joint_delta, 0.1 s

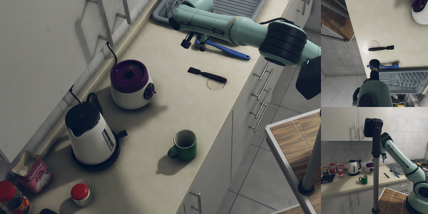R joints -87 45 -55 86 37 72 65, 640 357 236, -3 -4 -100, 62 79 -5, 40. Camera -424 697 1408, 60 -9 -80, -28 -95 -11

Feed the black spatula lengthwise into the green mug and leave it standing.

R551550526476529477481500
